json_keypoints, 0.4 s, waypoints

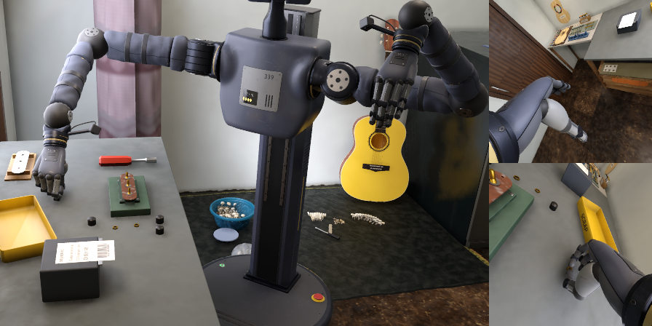R 564 -364 -3, 0 0 -100, 88 47 0, 2, tips 18 34 106, 20 57 108, 7 45 62, -10 43 56, -22 42 51. L 374 410 346, 0 0 -100, -100 0 0, 96, tips 15 12 123, 21 -106 124, 4 -106 125, -13 -107 122, -28 -104 102. Camera 1607 669 740, -83 -39 -40, -45 89 6
{"right": {"points": [563.9, -363.8, 117.0, 554.5, -368.8, -3.0, 573.5, -358.7, -3.0], "thumb": [17.7, 34.1, 106.3], "index": [19.6, 56.6, 107.9], "middle": [6.7, 44.6, 62.5], "ring": [-10.0, 43.3, 55.8], "little": [-21.7, 41.7, 50.8]}, "left": {"points": [374.1, 410.3, 465.7, 316.0, 410.3, 345.7, 432.0, 410.2, 345.7], "thumb": [15.0, 12.0, 123.1], "index": [21.1, -105.7, 124.2], "middle": [4.0, -106.2, 125.3], "ring": [-12.6, -106.9, 121.5], "little": [-28.2, -104.4, 102.2]}}

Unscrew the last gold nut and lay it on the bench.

{"right": {"points": [564.0, -363.9, 116.4, 548.8, -371.9, -3.6, 579.3, -355.6, -3.5], "thumb": [17.2, 24.7, 107.3], "index": [18.2, 68.3, 107.8], "middle": [6.7, 43.6, 67.5], "ring": [-10.0, 40.8, 58.8], "little": [-21.7, 40.7, 53.3]}, "left": {"points": [374.4, 410.2, 465.7, 316.3, 410.1, 345.7, 432.3, 410.3, 345.7]}}
